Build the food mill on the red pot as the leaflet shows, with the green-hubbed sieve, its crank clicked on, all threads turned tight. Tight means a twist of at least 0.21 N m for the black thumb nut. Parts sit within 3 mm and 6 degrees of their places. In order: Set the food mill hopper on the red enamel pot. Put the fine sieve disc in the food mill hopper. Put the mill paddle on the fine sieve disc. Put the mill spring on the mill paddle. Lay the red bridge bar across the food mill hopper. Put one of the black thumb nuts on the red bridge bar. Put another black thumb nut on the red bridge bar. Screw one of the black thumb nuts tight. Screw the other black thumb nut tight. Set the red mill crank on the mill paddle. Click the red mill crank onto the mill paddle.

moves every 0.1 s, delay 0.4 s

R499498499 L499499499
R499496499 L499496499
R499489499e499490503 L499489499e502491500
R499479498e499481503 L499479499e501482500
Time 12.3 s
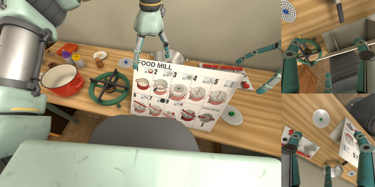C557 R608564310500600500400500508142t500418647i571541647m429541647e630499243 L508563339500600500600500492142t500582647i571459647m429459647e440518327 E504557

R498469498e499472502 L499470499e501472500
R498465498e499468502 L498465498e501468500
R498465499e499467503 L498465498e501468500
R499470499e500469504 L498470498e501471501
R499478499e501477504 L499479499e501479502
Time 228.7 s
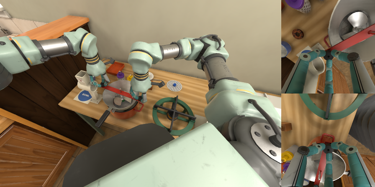C552 R502606326500600500436499423020t500483646i517508646m485512646e569552345 L447606352500600500590500456020t500518646i514492645m481493647e409534293 E476552

R499498499500485500500 L500498498500479500500t499482490i485516488m529507484
R499498499500483500500i470498484m519477483 L500498498500477500500
R500498499500481500500 L500498497500482500500t499482491i482515488m528510484
R499498499501482500500
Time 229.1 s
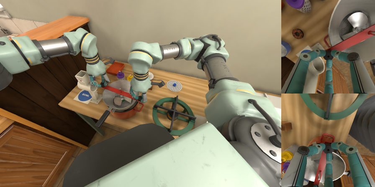C552 R502606326500600500439500421020t500483646i516508646m485511646e569551345 L447606352499600500592500461020t500518646i514493645m482492647e409535293 E476552

R499498499501486500500 L500498497t499483491i479512487m524513484
Ri474495486 Lt499483491i478510487m523514485
Rt500516492i475494486m524481483
R499498499500499500500 Lt499484491i477509487m523516485
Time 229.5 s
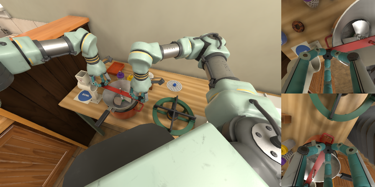C552 R502606326500600500455500411020t500483646i513511646m482509646e569550345 L447606352499600500598501481020t500517645i518495646m485488646e409535293 E476552

hold
Ri477493486m525483483
Lt499484491i476508487
R499498498 L501498497
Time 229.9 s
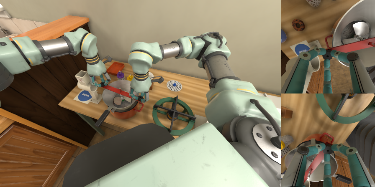C552 R502606326500600500462500408020t500483646i512512646m481508647e569549345 L447606352499600500598501482020t500516645i518495646m485488646e409535293 E476552

R500498497500501500500 L502498497500501499500t499484491i476507487m522517485
Ri477492487m526484483
R500498496 L502498497
R500498497 L502498497500501500500t499484492i475507487
hold
Lt499484492i475506487
Ri478491487m526485483
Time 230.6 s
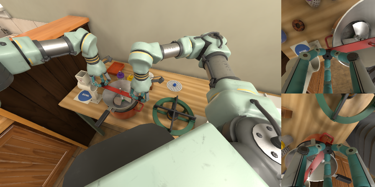C552 R502606326500600500461500408020t500483646i512511646m481508647e570550345 L447606352500600500598500481020t500516645i517494646m484489646e409535293 E476552

Lt499484491i475505487m522518484
hold
Rt499512495i483493491m521488488 Lt499488494i481504491m518514489
Rt500504498i494498497m508496497 Lt500496498i493502497m507505497
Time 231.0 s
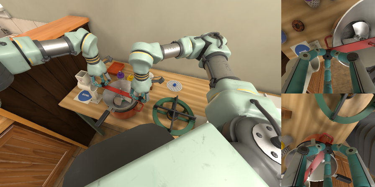C552 R503606325500600500461500408020t500483646i513511646m481509647e570550345 L447606352499600500598501480020t500516645i517494646m484488646e409535293 E476552

Rt500499500i500501500m499500500 Lt500501500i501500500m500499500
Rt500498500i501501500m498501500 Lt500502500i502499500m499499500
Rt500497500i502502500m497501500 Lt500503500i502499500m498499500
Rt500496500i503502500m497502500 Lt500504500i503498500m497499500
Rt500493500i508503500m496503500 Lt500507501i505495500m494499500
Ri507502500m498503500 Lt500507501
Ri506501500 Lm497500500
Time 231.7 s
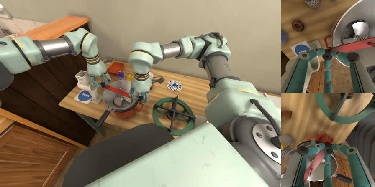C552 R502606326500600500461500408025t500480646i515512647m479510647e570550345 L447606352499600500598501480025t500518645i519492646m482486647e409535294 E476552

Ri503500500 Li501498500
Lt500501500
hold
hold
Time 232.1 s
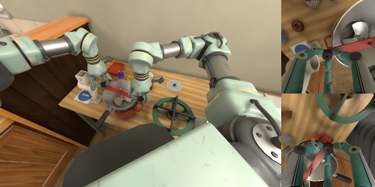C552 R502606326500600500461500408037t500474646i522514647m476513647e570550345 L448606352499600500598500480036t500525646i523488646m477486647e409535294 E476552

R502489502500501500500 L501488498
R507480507501502500500t500497500i502501500m498501500 L505476498t500496500i496502500m504503499
R519479522501504500500 L516462496t500488500i490506500m511507499
R532485536501506500500 L528453494i490506500
R543492548501508500500i501500500 L538447492t500488500i489506500m510506500
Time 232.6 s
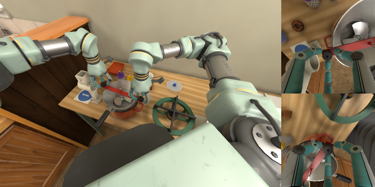C552 R503606326500600500461500408038t500473646i524514647m476513647e570549345 L448605352499600500598500480038t500527646i524487646m477486647e409535294 E476552

R549496554502509500500 L544444492t500497499i496502498m503502498
R551497557502509500500 L546443492t500491496i489506494m511506494
R550497557502509500500 L546443492t500499499i498501499m501501499
R549497557502509500500 L544445492t500493497i491505496m508505496
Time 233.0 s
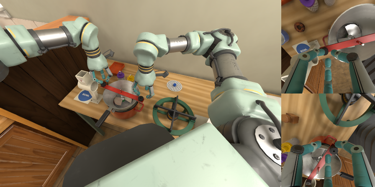C552 R510601335500600500456500410043t500470646i525515647m474514647e580546342 L454593351500600500598500480015t500515647i514492647m487492647e413527294 E476552

R549497557502509500500 L541447491t500489495i486508492m513508492
R549497557502509500500 L535455492t500485491i481511486m519511487
R550497557502509500500 L528465493t500503503i503498504m497498504
R550497557502509501500 L517478495t500503502i502498502m497498503
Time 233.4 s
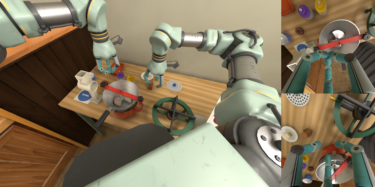C552 R525600352499600502447501415043t500470646i526515647m474514647e594545335 L468576349499600500598501480002t500509644i508496644m492496644e423516294 E476552

R550497557503509501500 L508488497t500502501i501499501m498499501
R550498557503509500500 L502495498t500499499i498501499m501501499
R549497557503509500500 Lt500492496i490506494m510506494
R549497556502509500500 Lt500486492i482510488m518510488
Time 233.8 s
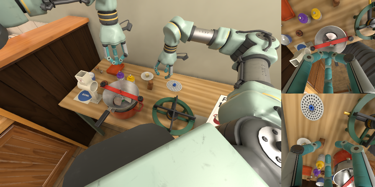C552 R541600370499600503440502420043t500470646i526515647m474514647e600545331 L477564347499600500598501480002t500510646i508496646m492496645e432509293 E476552

R546497553502509500500 Li483510488
R540497545502508500500 Lt500504502i504498502m496497502
R531497534502506500500 Lt500502501i501500501m499499501
R519497521
